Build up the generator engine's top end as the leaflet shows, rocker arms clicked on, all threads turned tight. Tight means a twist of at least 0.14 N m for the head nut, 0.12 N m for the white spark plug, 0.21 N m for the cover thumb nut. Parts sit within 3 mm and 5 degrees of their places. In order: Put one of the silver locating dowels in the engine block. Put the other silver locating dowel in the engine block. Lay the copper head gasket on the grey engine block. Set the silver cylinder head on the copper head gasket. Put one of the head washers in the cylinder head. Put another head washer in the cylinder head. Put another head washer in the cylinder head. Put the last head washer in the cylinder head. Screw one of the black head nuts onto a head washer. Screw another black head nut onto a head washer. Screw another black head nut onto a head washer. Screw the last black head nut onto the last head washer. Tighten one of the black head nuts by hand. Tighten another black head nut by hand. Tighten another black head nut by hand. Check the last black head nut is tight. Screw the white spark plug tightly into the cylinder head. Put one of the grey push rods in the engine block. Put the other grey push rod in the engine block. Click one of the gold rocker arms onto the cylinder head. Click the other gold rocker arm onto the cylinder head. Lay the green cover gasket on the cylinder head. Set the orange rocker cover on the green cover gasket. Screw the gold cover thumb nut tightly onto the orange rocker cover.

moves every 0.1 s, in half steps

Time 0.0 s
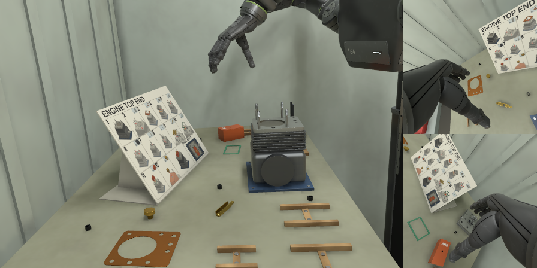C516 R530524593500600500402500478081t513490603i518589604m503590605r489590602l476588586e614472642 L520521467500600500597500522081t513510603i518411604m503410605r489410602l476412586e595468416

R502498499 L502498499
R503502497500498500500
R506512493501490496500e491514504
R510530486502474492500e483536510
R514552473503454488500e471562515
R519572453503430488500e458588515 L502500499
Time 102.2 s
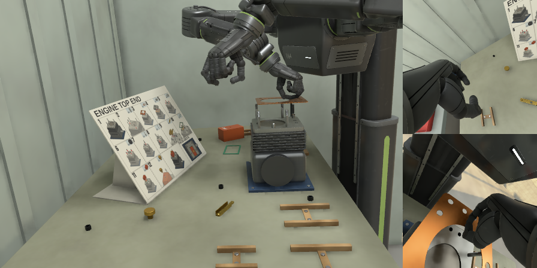C516 R564553505505600495598494480000t515535591i517542591m505538553r491536547l481535542e498491567 L513528437500600500596500526014t514479591i514442591m505463563r492467556l482467550e598495400

hold
R494500498502502499500
R489500495506502500500
R482500489509500498500
R481502486509500498500
R484506489
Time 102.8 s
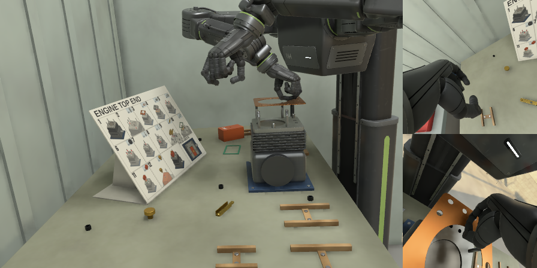C516 R562553504506600499598494479000t515535591i517542591m505538553r491536547l481535542e498492566 L513528437500600500596500526014t514479591i514442591m505463563r492467556l482467550e598495400

R488510492504500499500
hold
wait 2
R501500502
hold
hold
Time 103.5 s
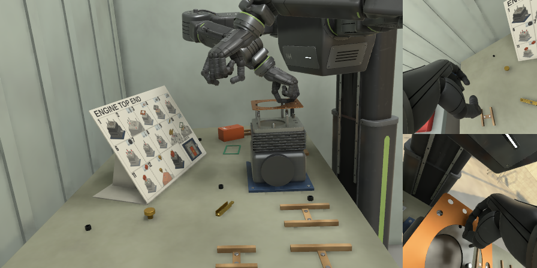C516 R560555503506600501598494479000t515535591i517542591m505538553r491536547l481535542e498494566 L513528437500600500596500526014t514479591i514442591m505463563r492467556l482467550e598495400

R501500502
R501506502
R501510502
R501512502e502504494
R501512502e502498492
R501514502e502504494
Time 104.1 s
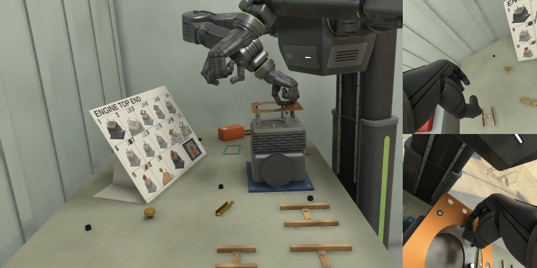C516 R560557503506600502598494479000t515535591i517542591m505538553r491536547l481535542e498494565 L513528437500600500596500526014t514479591i514442591m505463563r492467556l482467550e598495400

R501514502
R501514502
R501512502
R501512502
R501514502
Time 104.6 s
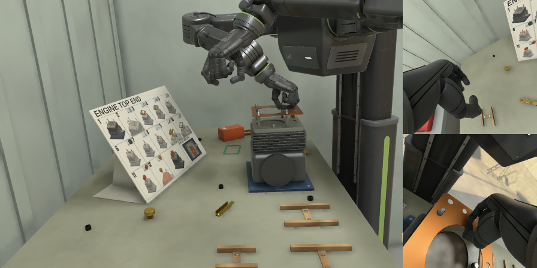C516 R560560503506600501598494479000t515535591i517542591m505538553r491536547l481535542e498496565 L513528437500600500596500526014t514479591i514442591m505463563r492467556l482467550e598496400

R501514502
R501514502
R501514502
R501514502
R501514502
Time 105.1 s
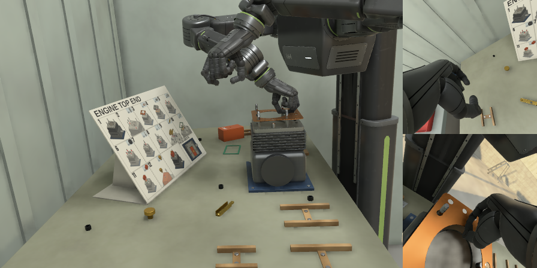C516 R560563503506600502598494479000t515535591i517542591m505538553r491536547l481535542e498498564 L513528437500600500596500526014t514479591i514442591m505463563r492467556l482467550e598496400

R501512502
R501512502
R501514502
R501514502
R501514502
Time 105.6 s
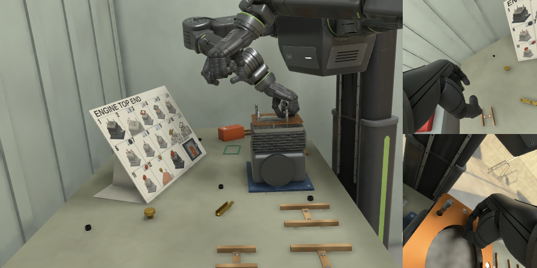C516 R560566503506600501598494479000t515535591i517542591m505538553r491536547l481535542e498500564 L513528437500600500596500526014t514479591i514442591m505463563r492467556l482467550e598496400

R501498502
hold
hold
hold
hold
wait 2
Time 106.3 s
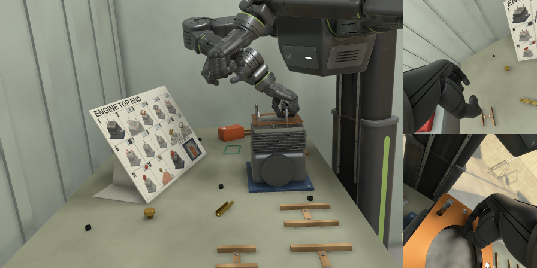C516 R560566503506600501598494479000t515535591i517542591m505538553r491536547l481535542e498500564 L513528437500600500596500526014t514479591i514442591m505463563r492467556l482467550e598496400

R501504502
R503508503
R503512505
R503518505
R499498502
hold
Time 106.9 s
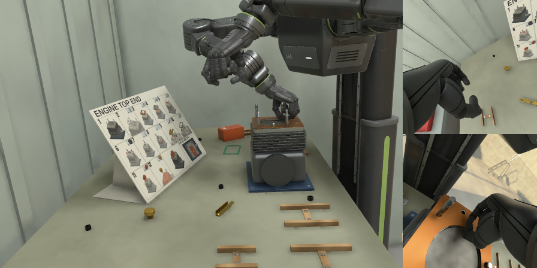C516 R560567503506600502598494479000t515535590i516542591m505538553r491536547l481535542e498501564 L513528437500600500596500526014t514479591i514442591m505463563r492467556l482467550e598496400

hold
hold
hold
hold
R501502502t502512492i502490493m500500499r500501499
R501506502t501506496i501495497m500500498r500501498l500501499
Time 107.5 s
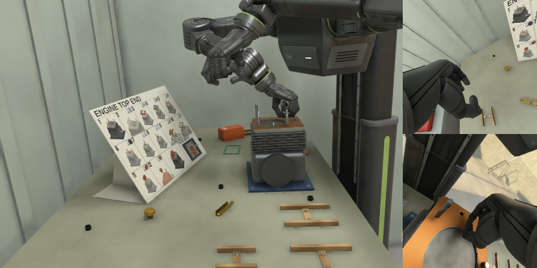C516 R560566503506600501598494479000t515535590i516542591m505538553r491536547l481535542e498501564 L513528437500600500596500526014t514479591i514442591m505463563r492467556l482467550e598496400

R503510503t500501498i500500499m500501498
R503512503m500500501r500499501l501499501
R503512503m500499503r500499503l501498503
Rt500502499m500499504r500498503
Rm500499503r500499503l500499502
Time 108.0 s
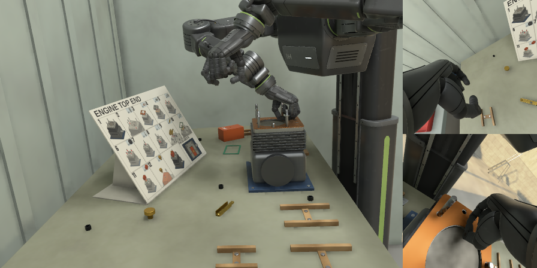C516 R560568503506600501598494479000t514534590i516543590m505537554r491536549l482534544e498502564 L513528437500600500596500526014t514479591i514442591m505463563r492467556l482467550e598496400

Rm500500503l500499502
hold
Rt501502499
hold
Rt501501499i501500500r500500501
Rt500496500i500505501m500500502r500500502l501500501
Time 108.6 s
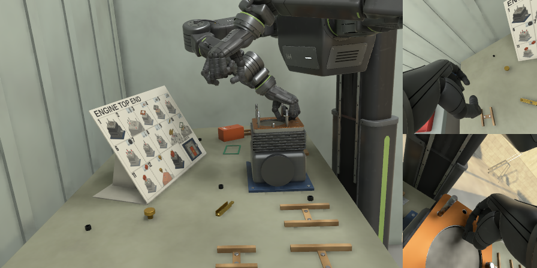C516 R560568503506600501598494479000t514534590i517544591m505537557r491535551l482533546e498502564 L513528437500600500596500526014t514479591i514442591m505463563r492467556l482467550e598496400

Rt500490500i499511501m500500504r500499504l500500502
Rt500489500i498512501m500500505r500499504l500500503
hold
Rt500497500i499503500
Rl501500501
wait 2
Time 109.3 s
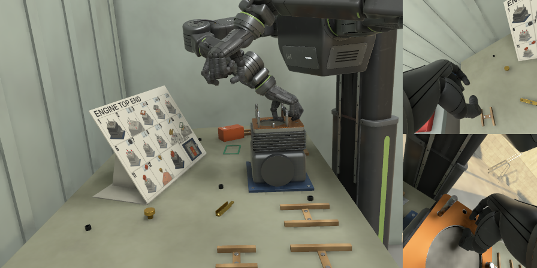C516 R560568503506600501598494479011t514523590i515556592m505537562r491534555l482533550e498502564 L513528437500600500596500526014t514479591i514442591m505463563r492467556l482467550e598496400

R501490502t500501500i500499500
R501482502
R501468502
R502458501
R501440502e498462506 Le500500500
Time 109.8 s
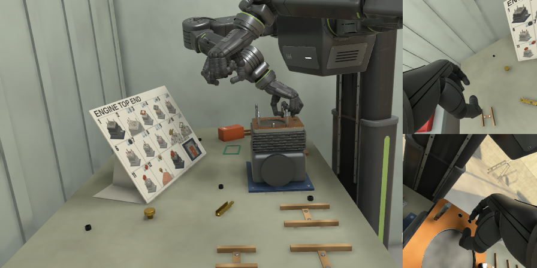C516 R560563503506600501598494479010t514524590i515555592m505537562r491534555l482533550e498500565 L513528437500600500596500526014t514479591i514442591m505463563r492467556l482467550e598496400

R501426502e497450510
R503416503e499450510
R504414501e499454512
R501428502
R501442502
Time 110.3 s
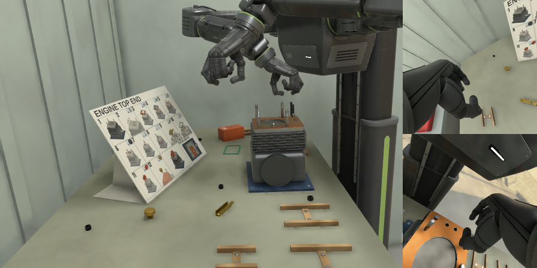C516 R560548503506600501598494479009t514524590i515555592m505537562r491534555l482533550e498491566 L513528437500600500596500526014t514479591i514442591m505463563r492467556l482467550e598495400

R501466502500500500500
R501482502
hold
hold
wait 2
Rt500498504i499503505
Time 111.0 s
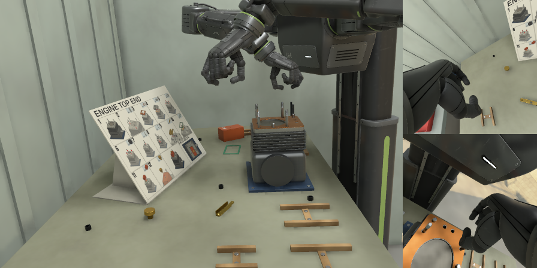C516 R560545503506600501598494479010t514524590i515555592m505537562r491534555l482533550e498489567 L513528437500600500596500526014t514479591i514442591m505463563r492467556l482467550e598495400

Rt500489511i498514512
Rt501475514i498526512
Rt500471509i499526507
Rt498477502i500519500
Rt498487499
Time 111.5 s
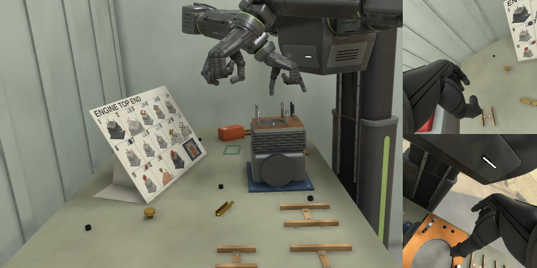C516 R560545503506600501598494479056t514493604i512587604m505537562r491534555l482533550e498489567 L513528437500600500596500526014t514479591i514442591m505463563r492467556l482467550e598495400

hold
hold
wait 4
R491500516500504500500t500507501i500497500
R478500533499510502500t500513501i500492500
R456498560498518501500t500516501i500489500
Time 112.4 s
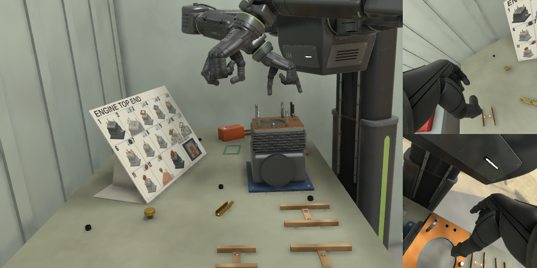C516 R558545505506600501597495476047t513498604i512579606m505537562r491534555l482533550e497489570 L513528437500600500596500526014t514479591i514442591m505463563r492467556l482467550e598495400

R439498587497526503500t500513500e504488636
R420498609497532503500t500512500i500491499e517494669
R412498623497538503500t500507500i500495500e538500691
R406498629499540504500t500505500i500494500e559506699
R403500633499542504500t500504500i501494500e582512697
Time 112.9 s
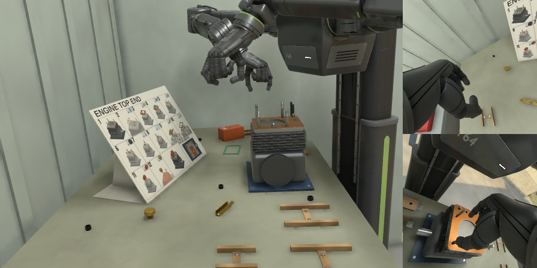C516 R541544527504600497589496454028t513512604i513568605m505537562r491534555l482533550e501488603 L513528437500600500596500526014t514479591i514442591m505463563r492467556l482467550e598495400

R402500635499542504500t501522496i502477496m500499498r500500498l500500499e601516682
R402500635499540504500t500501500i500498500m500499500r501500500l500500501
R402498635498540506500r500500501
R402498635500540506500m500500501r500500501
R402498635501542504500
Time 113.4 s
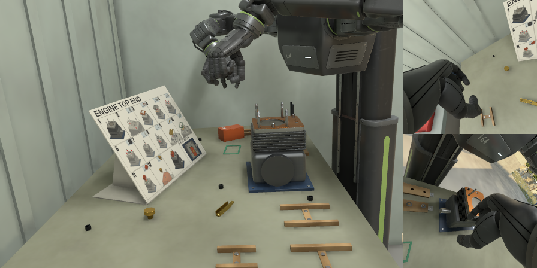C516 R521544552500600495573497431023t513515604i513564605m505536562r492534556l482533550e523492636 L513528437500600500596500526014t514479591i514442591m505463563r492467556l482467550e598495400

R400500634501542504500t500498500
R400504634501542504500i500501500
R400512634502542507500
R403528631503540505500
R406546628503540505500
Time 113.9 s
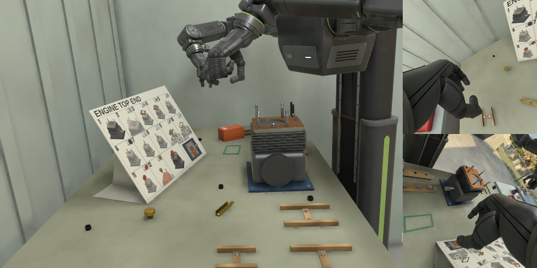C516 R502546576496600495553498415025t513514604i513565605m505536562r492534556l482533550e541496648 L513528437500600500596500526014t514479591i514442591m505463563r492467556l482467550e598495400

R410566620503538505500
R414582615503536505500
R417592612502534507500
R418596608502534507500
R424592603503532505500
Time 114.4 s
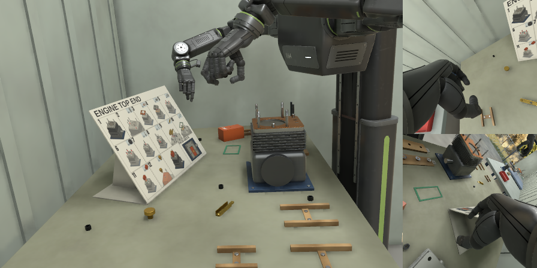C516 R484561598493600496530498405025t513514604i513565605m505536562r492534556l482533550e543499649 L513528437500600500596500526014t514479591i514442591m505463563r492467556l482467550e598495400

R430586595503530505500
R446568576503524505500
R460550555503518505500e472504488
R477528531
hold
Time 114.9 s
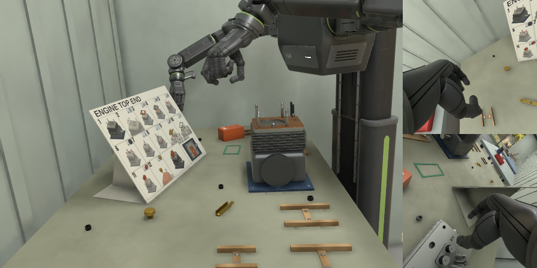C516 R473575612490599498515499401025t513514604i513565605m505536562r492534556l482533550e538500646 L513528438500600500596500526014t514479591i514442591m505463563r492467556l482467550e598495400

R496504505
hold
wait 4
R502498499
R503496497
hold
